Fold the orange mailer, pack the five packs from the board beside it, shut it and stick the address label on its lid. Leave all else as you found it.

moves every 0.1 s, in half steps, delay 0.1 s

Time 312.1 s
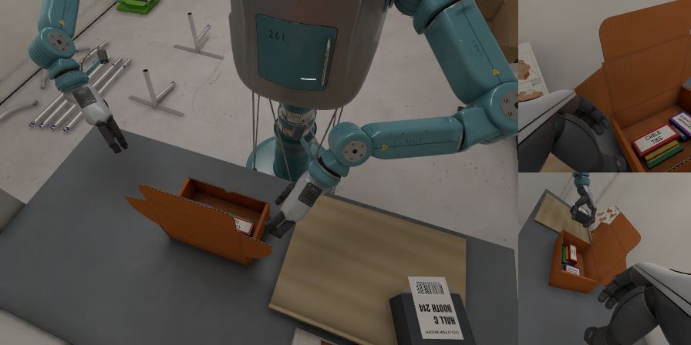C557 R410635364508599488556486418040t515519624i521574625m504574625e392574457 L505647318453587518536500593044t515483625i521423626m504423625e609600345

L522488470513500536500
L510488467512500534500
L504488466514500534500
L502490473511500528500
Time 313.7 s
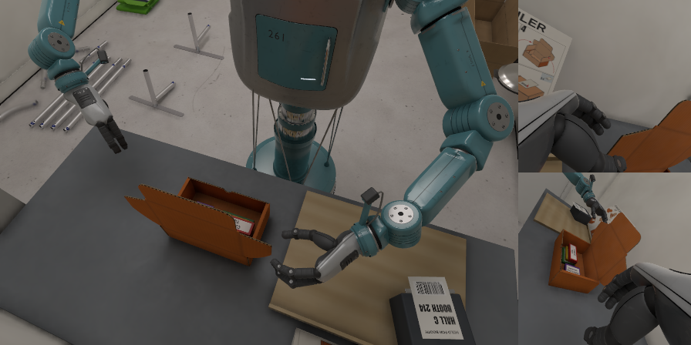C557 R410635364508599488556486418040t515519624i521574625m504574625e392574456 L507637294411531534536500593044t515483625i521423626m504423625e608615352

hold
R504496493496500499500
R514486480489498498500
R526472463481494496500
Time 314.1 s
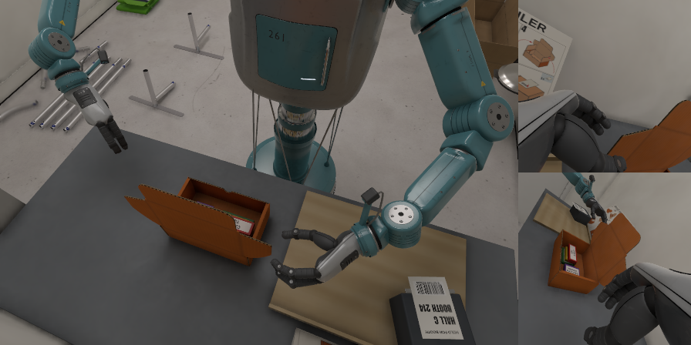C557 R411635363508599487556485418040t515519624i521574625m504574625e392574456 L507637294411531534536500593044t515483625i521423626m504423625e608615352

R539458447471494493500
R548442433461494491500
R555428423454496490500
R558416416450500488500
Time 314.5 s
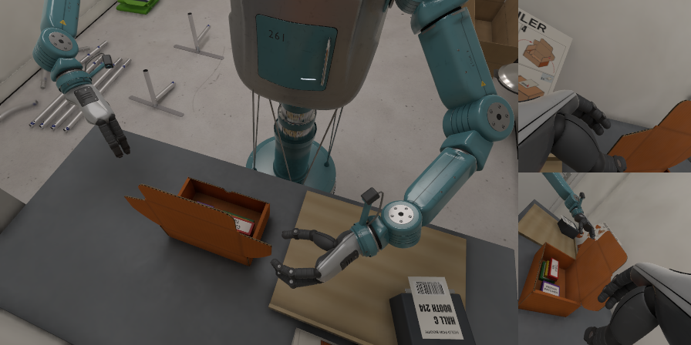C557 R420624349515592464558462428040t515519624i521574625m504574625e392575451 L507637294411531534536500593044t515483625i521423626m504423625e608614352

R555406415447506486500
R546402417447516484500
R534402422451524483500
R518412432459532483500
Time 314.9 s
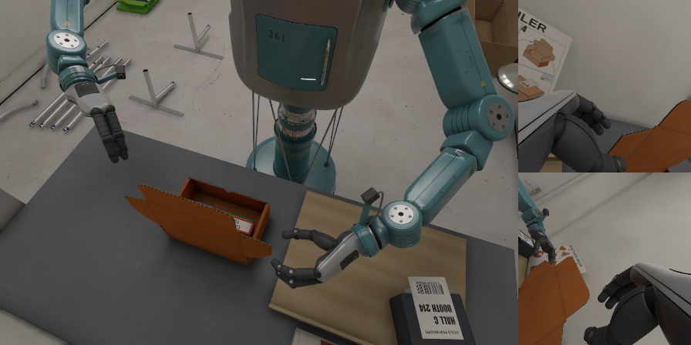C557 R431606332520574435550436442040t515519624i521574625m504575625e393579445 L507637294411531534536500593044t515483625i521423626m504423625e608614352

R503432444471540484500e510542467
R490458457488542482500e513554470
R478494470508544482500e516562471
R471520482522544480500e518558473
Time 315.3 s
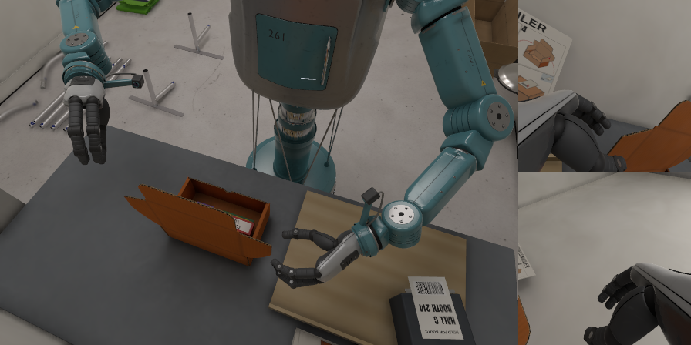C557 R432590319508556418526419447040t515519624i521574625m504575625e395587438 L507637294411531534536500593044t515483625i521423626m504423625e608614352

R468540495534540477500e519550477
R467554510541536476500e520544479
R467564525547530480500e519542483
R462566538551522490500e516538490
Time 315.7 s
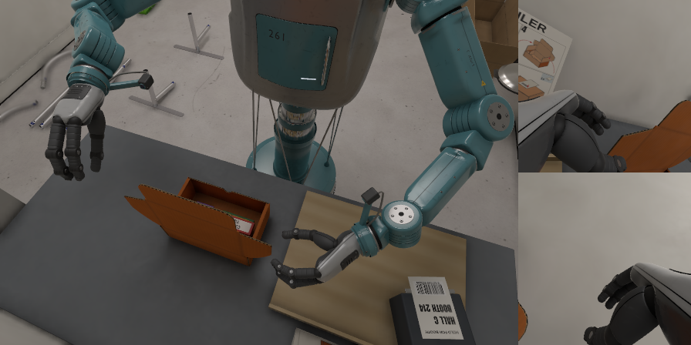C557 R425598318496573432495432427040t515519624i521574625m504575625e399598433 L507637294411531534536500593044t515483625i521423626m504423625e608614352

R459566551555512499500e514532497
R466560562554500501500e513528501
R477554567549492500500e511526503
R487546567545486499500e509522502
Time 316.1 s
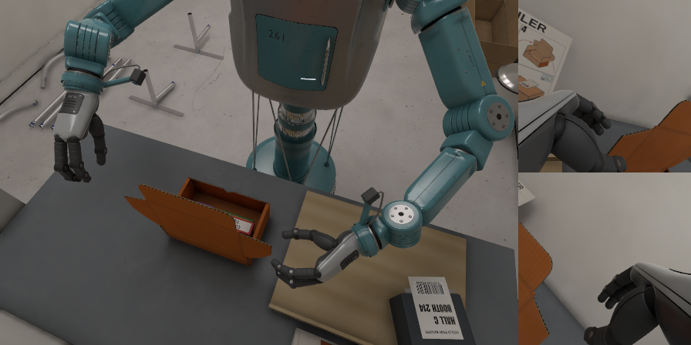C557 R417612329494593465485464408040t515519624i521574625m504575625e402605432 L507637294411531534536500593044t515483625i521423626m504423625e608614352

R494536561538482497500e509518502
R498526552532482496500e508514500
R502518543524484496500e506512501
R501512531516488496500e504508499
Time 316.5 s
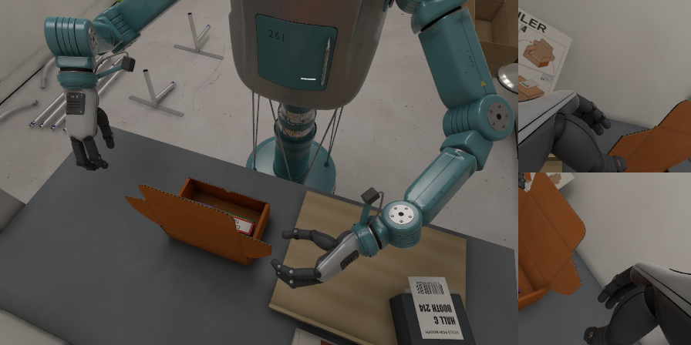C557 R415621343498600492496492400040t515519624i521574625m504575625e404609433 L507637294411531534536500593044t515483625i521423626m504423625e608614352

R500506516510494498500e502504500
R499502506
hold
hold
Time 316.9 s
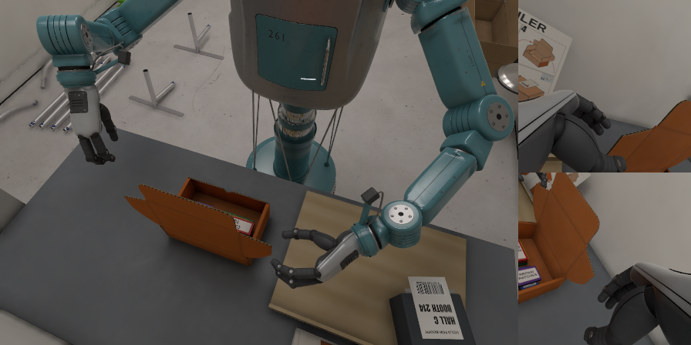C557 R415623348500600500502500400040t515519624i521574625m504575625e404610434 L507637294411531534536500593044t515483625i521423626m504423625e608614352

hold
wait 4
R517480469500504500500 L496500501
R537462440500510500500 L492500500
R544456426500516500500 L489500498
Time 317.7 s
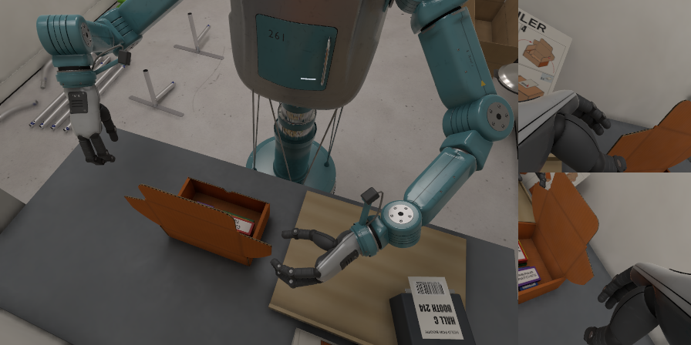C557 R416621346500600500500500400040t515519624i521574625m504575625e405610431 L506637295411531534536500593044t515483625i521423626m504423625e608614352

R542462428498520500500 L489500498
R535472440496526501500 L488498503
R531482449497532503500 L490500502
R531488451495534503500 L490500502
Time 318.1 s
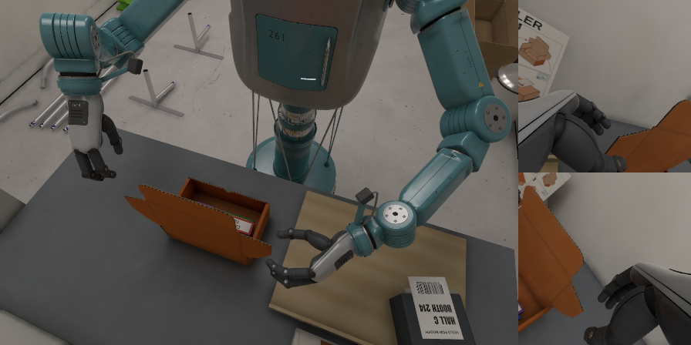C557 R425613331500600499486499401040t515519624i521574625m504575625e412606413 L504637295411531534536500593044t515483625i521423626m504423625e606615351

R540492451494532501500 L490500500
R559498455496522501500 L490500502
R578504458498510500500 L490500502
R590508462 L490500502
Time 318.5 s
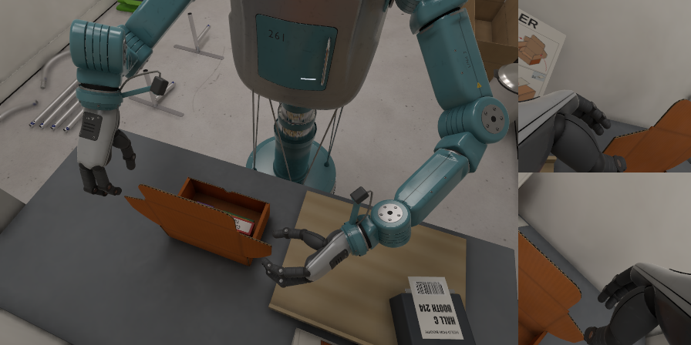C557 R434612321499600497465496407040t515519624i521574625m504575625e420604402 L502637295411531534536500593044t515483625i521423626m504423625e605615351

R590508464 L490500502
R590510464 L490500502
R585510467e541480465 L490500502
R553506481e518478479
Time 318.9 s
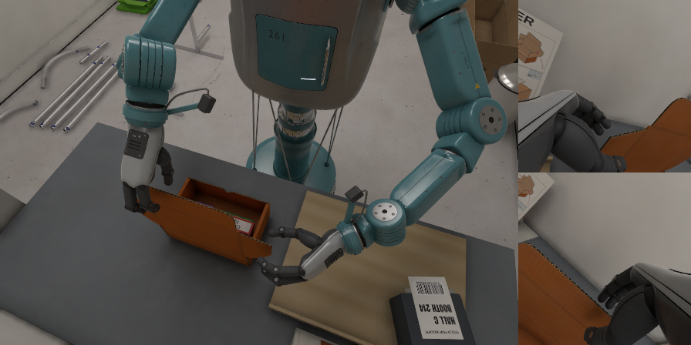C557 R454613313499600496464496407040t515519624i521574625m504575625e432603392 L500637296411531534536500593044t515483625i521423626m504423625e604615350

R517502494
hold
R500500500500500500500
Rt500503500i500497500m500497500 Lt500496500i500503500m500503500
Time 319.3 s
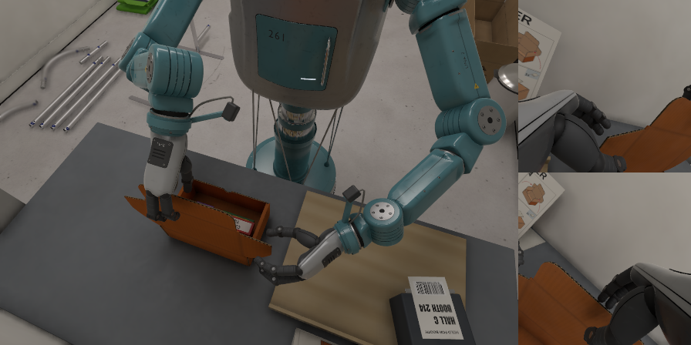C557 R460614310499600496464496407040t515519624i521574625m504575625e435601390 L499637296411531534536500593044t515483625i521423626m504423625e603615350

Rt500505500i500495500m500495500 Lt500494500i500506500m500505500
Ri500495500m500495500 Lm500505500
Rt500504500i500495500m500495500 Lt500495500i500506500m500505500
Rt500503500i500495500m500495500 Lt500495500i500506500m500505500
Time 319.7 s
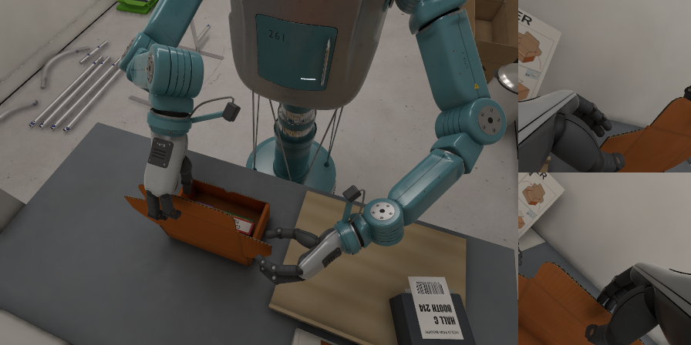C557 R461614310498600496464496407031t515523624i521570625m504570625e435601390 L499637296411531534536500593035t515478625i521428626m504427625e603615350

Rt500503500i500495500m500495500 Lt500495500i500506500m500505500
Rt500504500i500495500m500495500 Lt500495500i500506500m500505500
Rt500504500i500495500m500495500 Lt500495500i500506500m500505500
Rt500504500i500495500m500495500 Lt500495500i500506500m500505500
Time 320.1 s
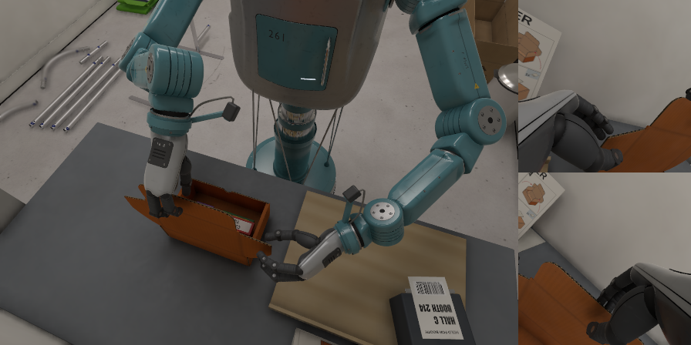C557 R461614310498600496464496407022t515527624i521564625m504564625e435601390 L499637296411531534536500593023t515472625i521435626m504433625e603615350

Rt500504500i500495500m500495500 Lt500495500i500506500m500505500
Rt500504500i500495500m500495500 Lt500495500i500506500m500505500
Rt500504500i500494500m500495500 Lt500495500i500506500m500505500
Rt500504500i500494500m500495500 Lt500494500i500507500m500505500
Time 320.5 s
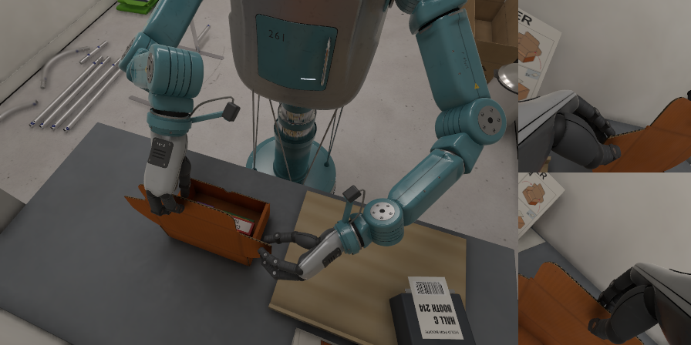C557 R461614310498600496464496407011t515532624i521558626m504558625e435601390 L499637296411531534536500593010t515467625i521443626m504440625e603615350

Rt500504500i500494500m500494500 Lt500494500m500505500
Rt500504500 Lm500505500
Rt500504500 Lt500499499m500505500
Rt500507497i499493497m500497498 Lt501483494i499513495m500504498
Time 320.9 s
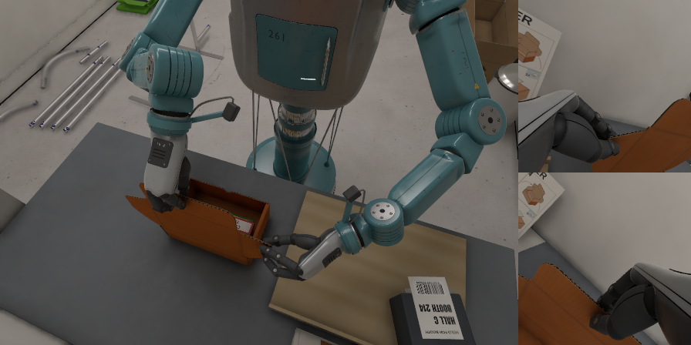C557 R461614310498600496464496407001t515536624i521552626m504552626e435601390 L499637296411531534536500593001t515462625i521447626m504446626e603615350

Rt502522490i498483492m501492495 Lt504467484i497523489m500508494
Rt504535481i497475486m501487492 Lt506457475i496529483m501511492
Rt505539478i497474485m501487492
Rt505538479i497474485 Lm500511494
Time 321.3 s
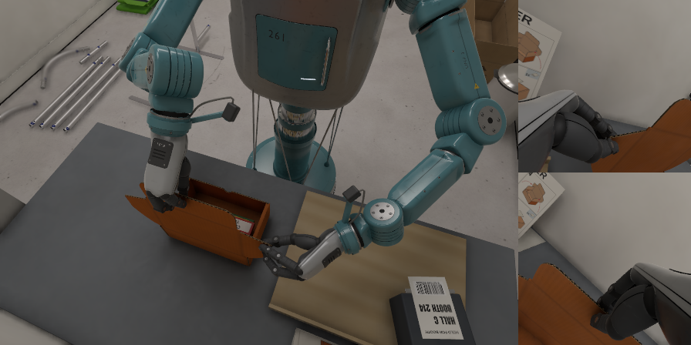C557 R461614310498600496464496407000t516538624i521549625m505550625e435601390 L499637296411531534536500593000t515460625i522449626m505448624e603615350

Li496529484
hold
hold
R501500506487502505500
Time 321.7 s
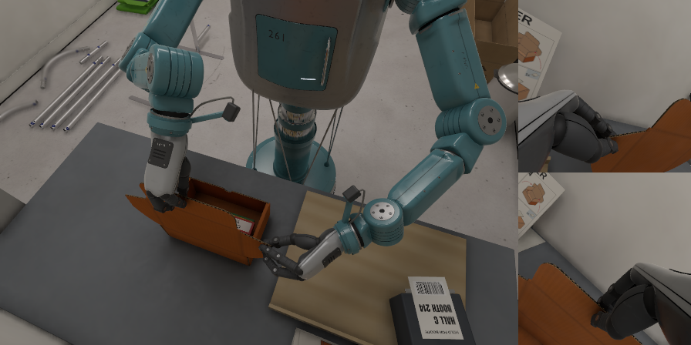C557 R461614310498600496464496407000t515538624i521550625m505550625e435601390 L499637296411531534536500593000t515460624i521449626m504447624e603615350

R503502514474502510500 L500500500500502500500
R505504519466500514500
R504506517466500514500
R506510517468502514500
